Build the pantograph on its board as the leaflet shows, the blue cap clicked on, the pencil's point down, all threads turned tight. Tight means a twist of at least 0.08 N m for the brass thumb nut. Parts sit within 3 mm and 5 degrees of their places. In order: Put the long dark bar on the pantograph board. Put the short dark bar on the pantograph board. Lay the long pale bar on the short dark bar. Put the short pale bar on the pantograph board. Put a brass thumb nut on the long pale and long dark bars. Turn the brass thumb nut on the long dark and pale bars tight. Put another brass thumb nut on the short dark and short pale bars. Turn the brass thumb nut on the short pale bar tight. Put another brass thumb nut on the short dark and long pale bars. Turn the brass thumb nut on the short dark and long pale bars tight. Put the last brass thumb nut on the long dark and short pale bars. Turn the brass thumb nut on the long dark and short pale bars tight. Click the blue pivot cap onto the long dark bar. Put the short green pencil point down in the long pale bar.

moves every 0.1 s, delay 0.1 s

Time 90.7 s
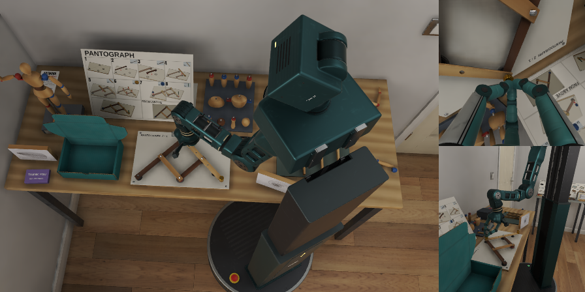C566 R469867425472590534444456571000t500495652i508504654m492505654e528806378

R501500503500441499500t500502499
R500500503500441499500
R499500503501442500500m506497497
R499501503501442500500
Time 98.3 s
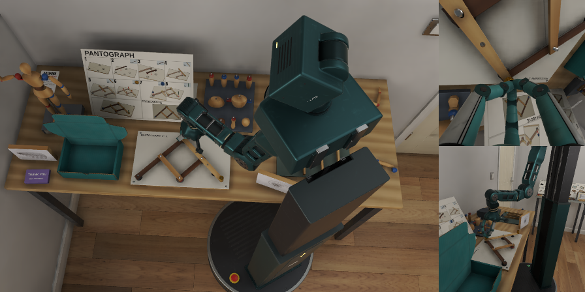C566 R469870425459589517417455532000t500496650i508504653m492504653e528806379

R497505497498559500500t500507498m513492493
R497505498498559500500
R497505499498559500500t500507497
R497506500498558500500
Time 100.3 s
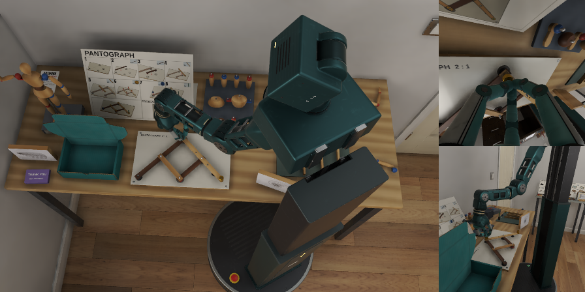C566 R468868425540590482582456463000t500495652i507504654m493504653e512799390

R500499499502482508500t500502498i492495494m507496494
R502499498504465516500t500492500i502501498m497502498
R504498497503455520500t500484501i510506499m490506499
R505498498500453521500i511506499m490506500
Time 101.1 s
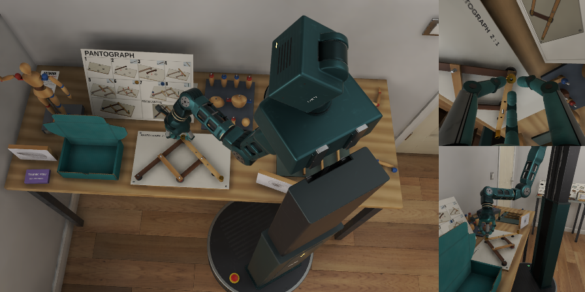C566 R469867425505600502589495546024t500479653i518510652m482510652e527805384

R499511500
R500511500
R501507500
R501504501
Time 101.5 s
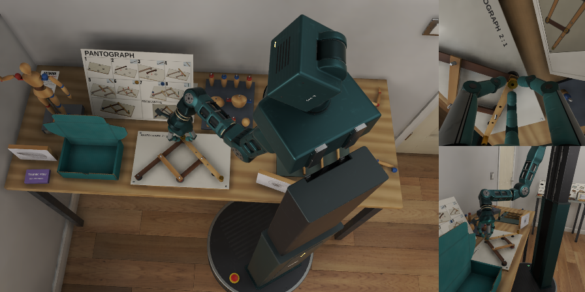C566 R468871425500600500584500555025t500479653i518510653m482510652e527805386

hold
hold
hold
R500500499
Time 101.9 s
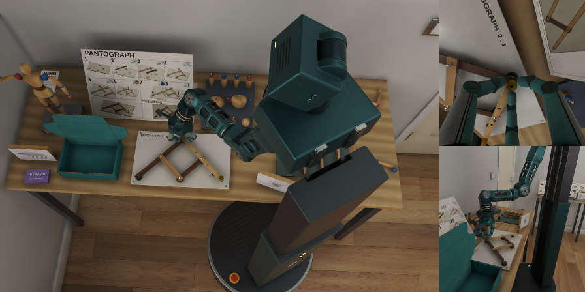C566 R468872425500600500584500555025t500479653i518510653m482510652e527805386

hold
hold
Rt500503500i497498500m502499500
R499501500t500505500i495497500m504498500
Rt500505500
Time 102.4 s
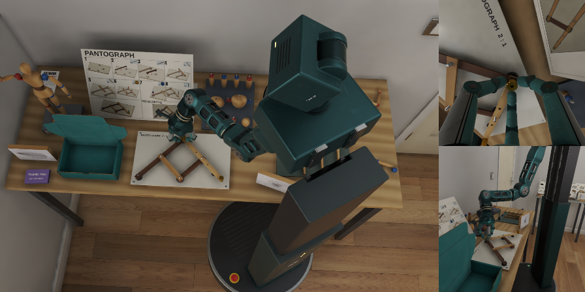C566 R468872425500600500584500555023t500481653i517510653m483510652e527805386

R499501500500501500500t500505500m504498500
R500501500500510500500t500501500i498499499m501500500
R500501500500519500500t500506497i490494495m508495496
R500501500500524500500t500511494i484491491m515492492
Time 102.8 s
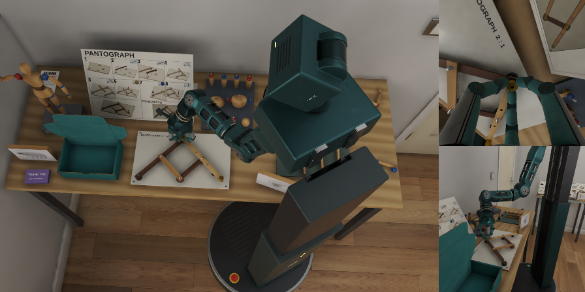C566 R468872425500600500588500547017t500484653i515509653m485509653e527805385

R500500500500526500500t500513493i482490489m517490490
R500500500500526500500t500511494i485491491m514492492
R500500500500525500500t500510495
R500500500501525500500
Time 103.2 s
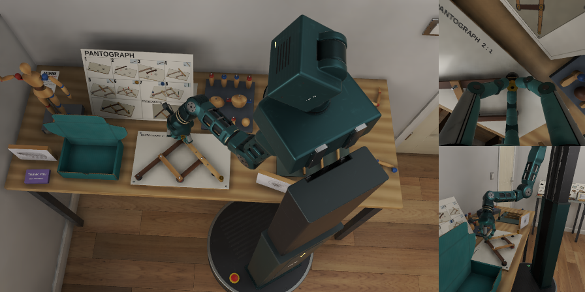C566 R468872425500600499599500512014t500485652i514508653m486508652e530806381

R500500500501525500500
R500499499500525500500
R500499500500524501500
R500500500500516501500t500511495i484490491
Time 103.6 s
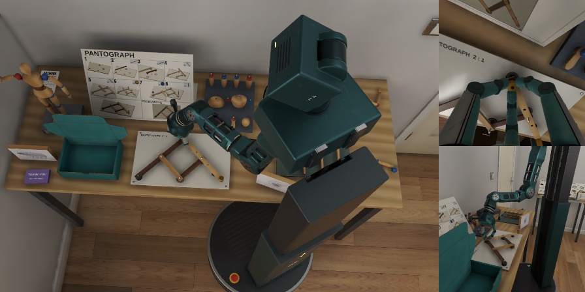C566 R468872425500600500597500477014t500485652i514508653m487508652e533807377

R500500500t500512494i482489489m516491491
Rt500514493i480488488m518490489
Rt500515492i479488486m519490488
R500500500500502500500
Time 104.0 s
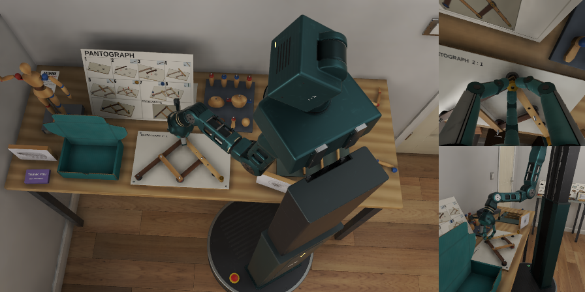C566 R468872425500600500595500468014t500485652i514508653m487508652e534808375

R500500500500510500500i479488487
R500500500500517500500
R500500500500514500500
hold
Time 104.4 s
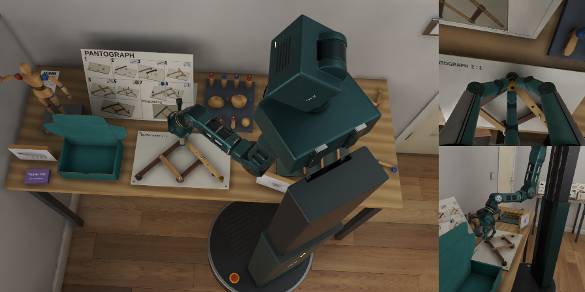C566 R468872425500600500589500454014t500486652i514508652m487508652e534808375

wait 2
Rt500507497i489494495m510495495
Rt500499500i499500500m501500500
Ri501500500m499500500
Rt500499500i501501500m499501500
Rt500498499i501501499m499501499
Rt500498499i502501499m498501499
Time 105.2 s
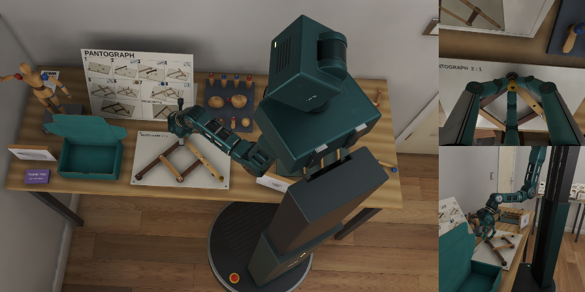C566 R468872425500600500588500452018t500484652i516509653m485509652e534808374

Rt500498499
Rt500498500
Rt500498501m499501501
hold
R500499500500490500500
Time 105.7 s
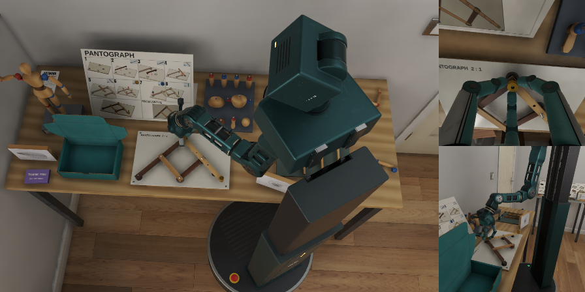C566 R468872425500600500588500452023t500480652i518510652m483510652e534808374

R500499500500471499500
R500499500500456499500
R500500501500447500500
R500500501500442501500
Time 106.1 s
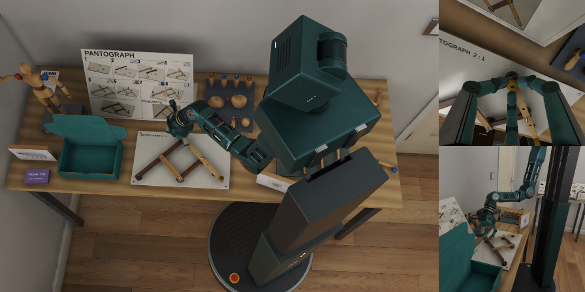C566 R468872425501600500600499494024t500480652i518510652m483510652e533807377

R500500501500439500500t500499500
R499500501500437500500
R499500501500438500500
R500499500499442500500
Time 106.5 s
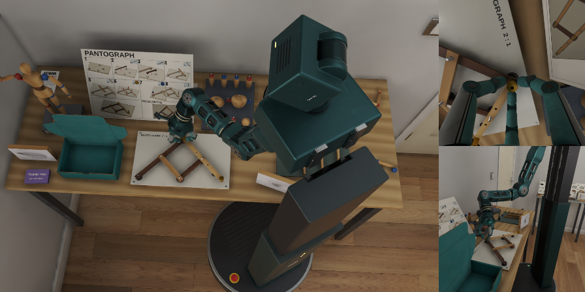C566 R468872425500600501570500572024t500479652i518510652m483510652e525804387

R500499500499462499500
hold
hold
R501500500500500499500
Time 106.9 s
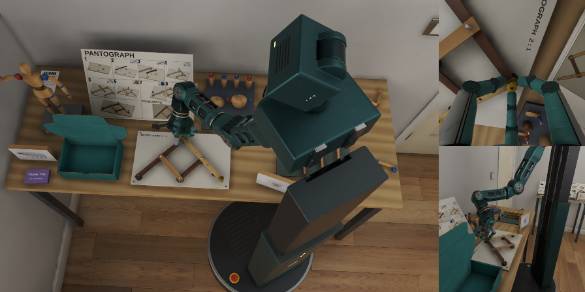C566 R468872425500600500532500595025t500479652i518510652m482510652e518799394

hold
R500500500500500500500
hold
hold
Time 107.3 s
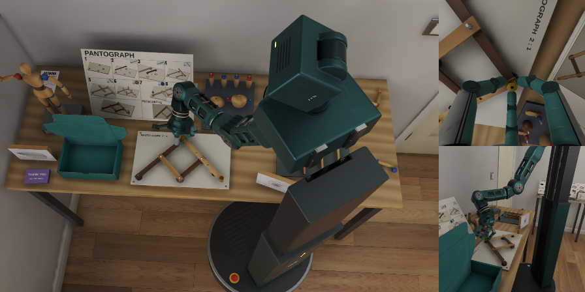C566 R468872425500600500532500595025t500479652i518510652m482510652e517799395

R501501500t500502500i498499500m502499500
Rt500504500i496498500m504498500
R501501500t500504500
R500501501500502500500t500504500i496498500m504498500
R500501500500511500500t500504500i499500500m500500499
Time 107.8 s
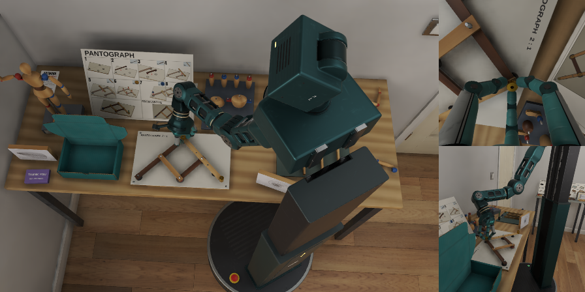C566 R468872425500600500532500595019t500482652i515509652m485509653e518799395

R500501500500521500500t500502499i497498498m504498498
R500500500500526500500t500508496i489494494m511493494
R500500500500528500500t500513493i481489489m519489490
R500500500500528500500t500510495i485492492m515492492
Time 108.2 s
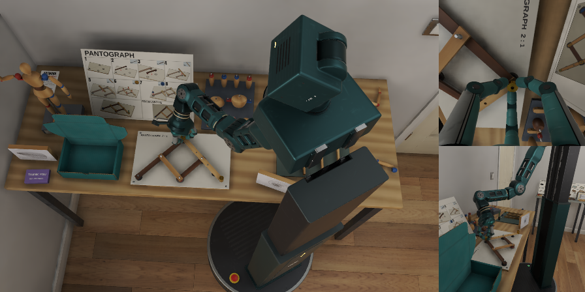C566 R468873425500600500554500584016t500484652i514508652m486508652e521801392

R500500500500528500500i487493493
R500500500500528501500t500510495i486492492m518490490
R500500500501528501500t500512494i484491491m520488488
R500500500501527500500t500514492i482490489m522488486
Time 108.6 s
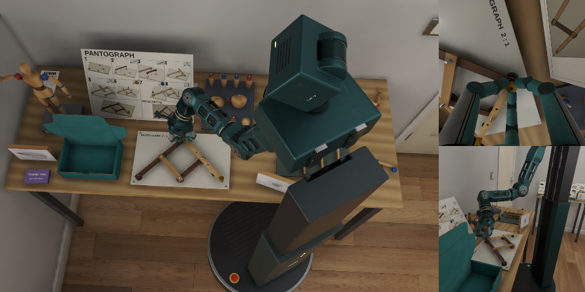C566 R468873425500600499582500557014t500485652i513507651m485508652e526804387

R499500499500527500500i483491490m519489488
R499500499500528500500t500516492
R499500500501528500500i482490489
R500500500501528501500
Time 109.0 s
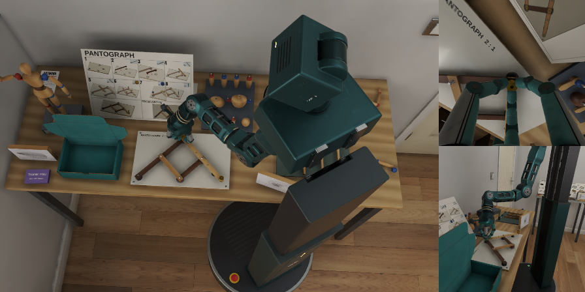C566 R468873425501600499598500522014t500485651i514508652m488507651e530806381

R501500501500528501500t500513493i480488487
R500500500500528500500
R500500500500526500500
R499500499500517500500i483490489m521488487
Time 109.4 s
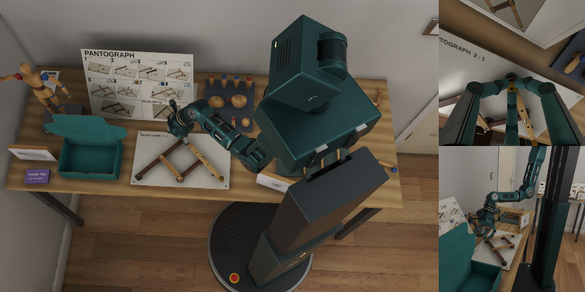C566 R468873425500600500599500483014t500485651i512507651m485509652e533807377

hold
R499500500500502500500i484491491m518489489
hold
hold
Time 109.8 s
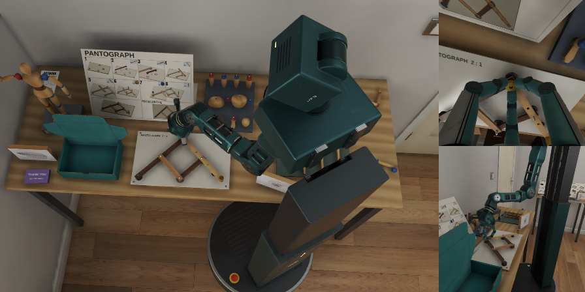C566 R468872425500600500595500468014t500483652i512507651m487507651e534808376

R499500499500510500500
R499500500500518500500
R499500500500515500500
Rt500516492i483490489m517489489
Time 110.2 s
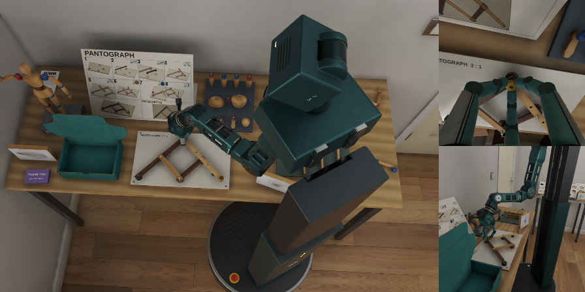C566 R468872425500600500590500457014t500483652i513507652m487507651e534808375

Ri481489488m517489489
Rm517489489
Rt500511495i485491492m513491493
Rt500504499i495497498m504497498
Rt500499500i501500500m499500500
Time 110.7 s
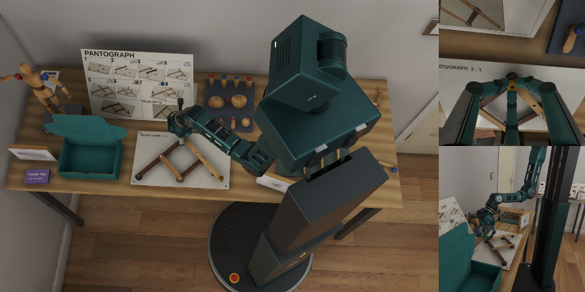C566 R468872425500600500588500452015t500484652i514508652m487507652e534808375

Rt500499500
Rt500498499i501501499m499501499
Rt500498499i502501499m498501499
Ri502501500
hold
R500499500m498501500
R500492500t500499501m498501501
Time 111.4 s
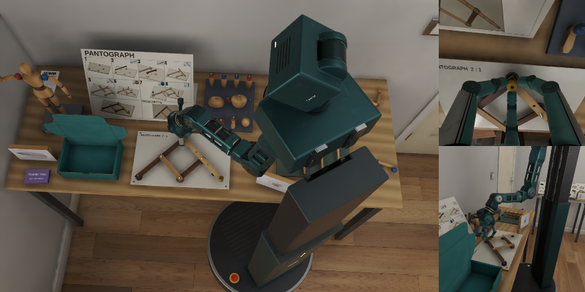C566 R468872425500600500588500452021t500481651i518510652m484509651e534808375

R501485499500499500500t500498501m498501501
R505480497500493498500
R509478495500486496500m499501501
R514483494499478494500
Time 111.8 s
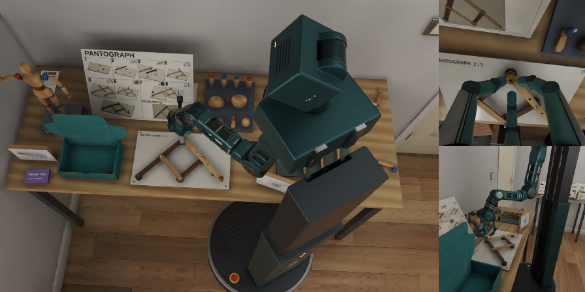C566 R469866424502600500591499458024t500479652i518510652m483510652e535808374

R520490493499472493500
R525497492500466493500
R529501492502463494500
R533504493503462494500
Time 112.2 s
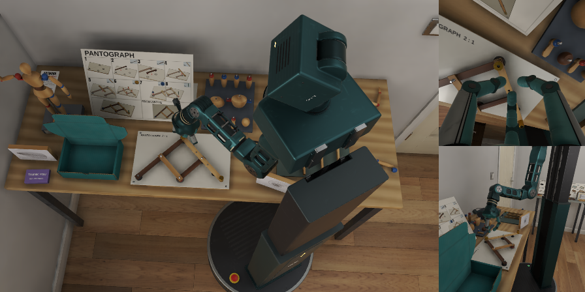C566 R478863421510599503599490498025t500479652i518510652m482511653e536808373

R536505495505463495500
R539506496506463496500
R542506498508462496500
R544504501510463497500
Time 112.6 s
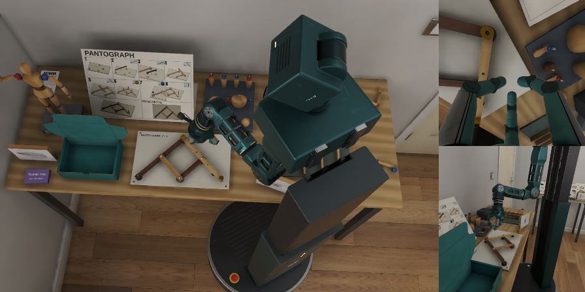C566 R493864420511598517586482548025t500479652i518510652m482511653e543809368

R545503502511464497500
R544502503511466497500
R543500504511467497500
R542498504511470497500
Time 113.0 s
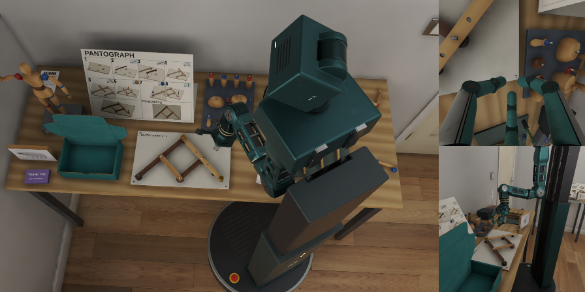C566 R511865421500594534552471580025t500479652i518510652m482511653e549808357

R541497504510472496500
R540497505510474495500
R539495506510474495500
R539494506509475494500
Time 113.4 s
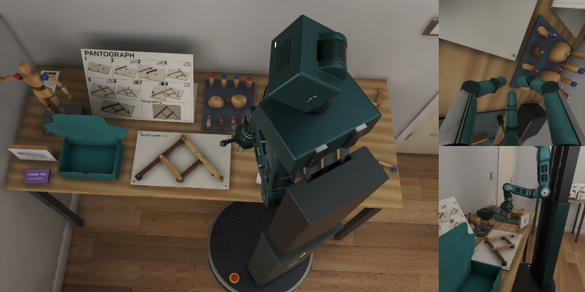C566 R527864423487589545517458589025t500479652i518510652m482511653e548807348

R539493506509476494500
R540492506509476493500
R542491506509476492500
R544490507508475491500
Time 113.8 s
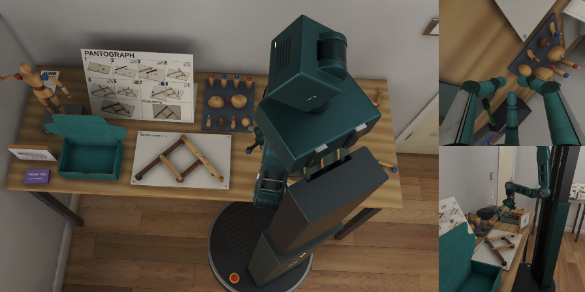C566 R543861425476584549483447583025t500479652i518510652m482511653e541807346

R546489507507474490500
R550486508506472487500
R555485508505470485500
R560484508502468483500
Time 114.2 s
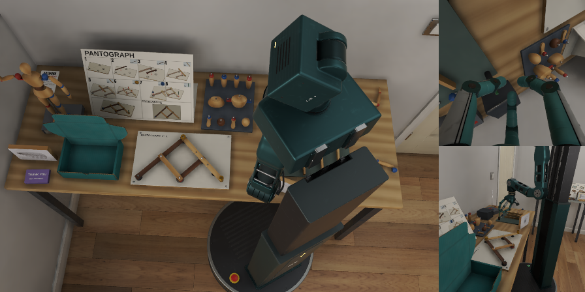C566 R561856427468583546447444564025t500479652i518510652m482511653e538808353

R564485509499468481500
R566488510495468479500
R566493510492469477500
R564501510490469477500
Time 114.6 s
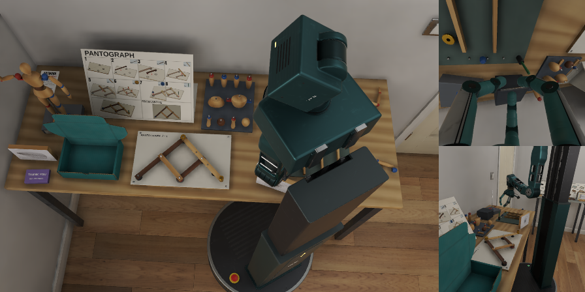C566 R587851429472592529413463533025t500479652i518510652m482511653e545809367

R562509510490470478500
R558517509491470480500
R553523508492470483500
R546527506494472488500
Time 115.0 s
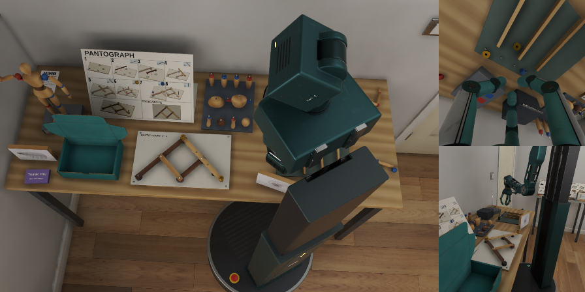C566 R611856432490599508401491495025t500479652i518510652m482511653e555808377

R538528506496476491500
R527527504498482494500
R517525503499487496500
R509521502
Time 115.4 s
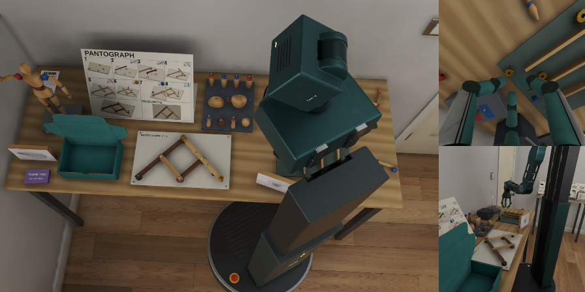C566 R625867433498600500406498465025t500479652i518510652m482511653e561806381

R503515503
R501508502501499499500
hold
R500500500
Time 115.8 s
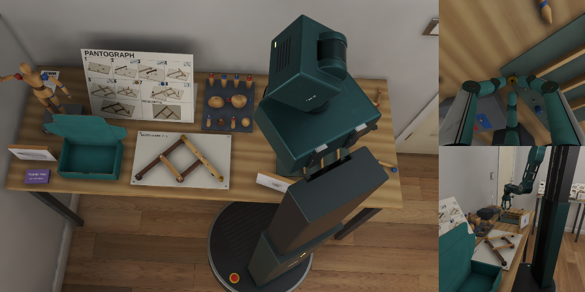C566 R626873434500600500408500461025t500479652i518510652m482511653e562805382

hold
hold
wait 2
R499503500
R499508500
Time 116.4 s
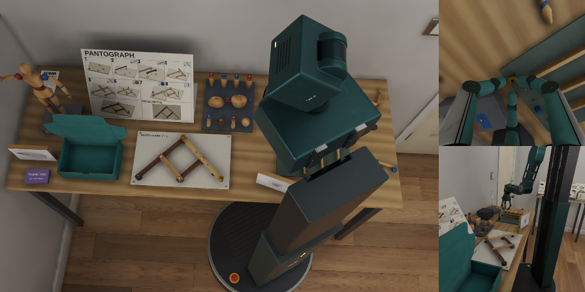C566 R626873434500600500408500461025t500479652i518510652m482511653e562806382

R499512500
R500512500500501500500
R499510500
R500507500
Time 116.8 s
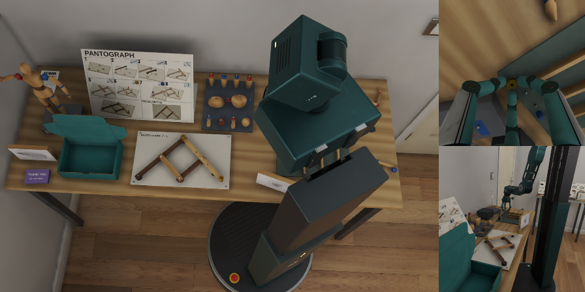C566 R626877434500600500408500461025t500479652i518510652m482511653e562805383

R500504500
hold
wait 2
Rt500504501i496498501m505497500
hold
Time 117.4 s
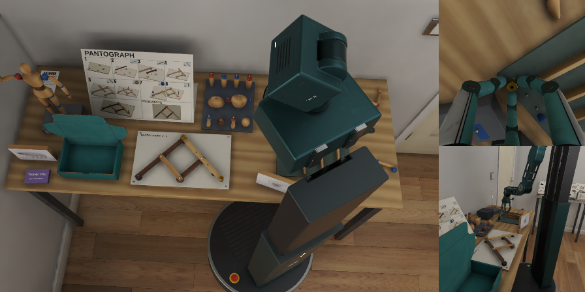C566 R626879434500600500408500461025t500479652i518510652m482511653e563805383

Rt500504500i496497500m505497500
Rt500506500i494497500m505497500
Rt500503499i496497498m504498498
Rt500506497i492495495m508496495
Rt500507496i490494494m510494494
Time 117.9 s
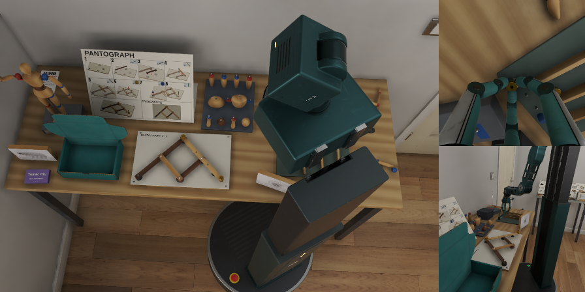C566 R626879434500600500408500461017t500483654i515508654m486508654e563805383

Rm509495495
hold
hold
R500492500
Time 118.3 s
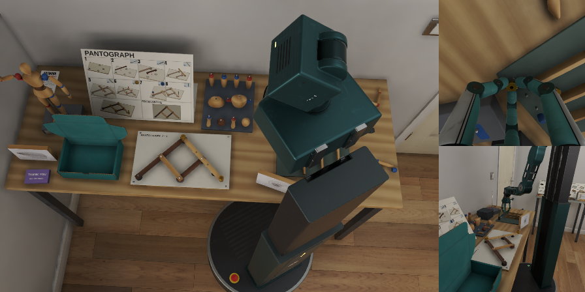C566 R626879434500600500408500461015t500484653i514508653m486508653e563805383

R499484500500499499500
R491478498502498497500
R480476496503495495500
R466474499504490494500
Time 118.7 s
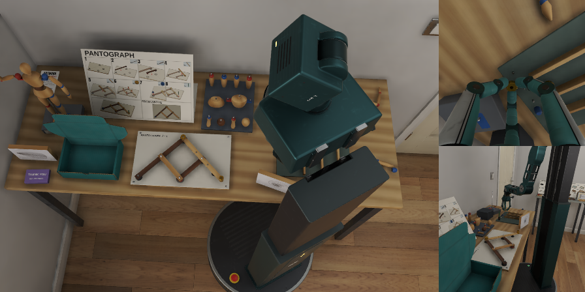C566 R624872433503600502409503460015t500484653i514508653m486508653e560806381

R454472505504484493500
R444472510504479493500
R439472514504477494500
R437475515503477496500
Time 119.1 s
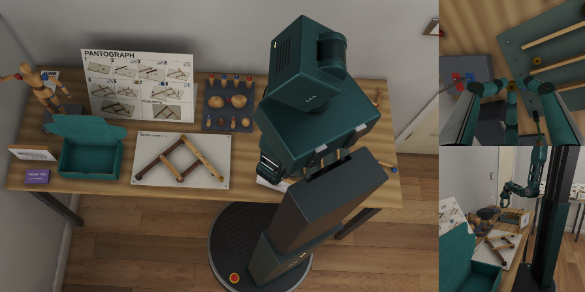C566 R605861436512599509421515440015t500484653i514508653m486508653e546809368

R435478515502477498500
R434482513501477500500
R433484511500477500500
R432487508498477500500
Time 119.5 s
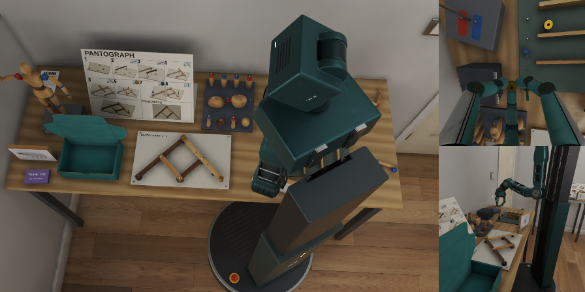C566 R578852441511598515445519419015t500484653i514508653m486508653e541808357

R430490504497477501500
R430493498496476501500
R430495493496476500500
R431498487495475500500
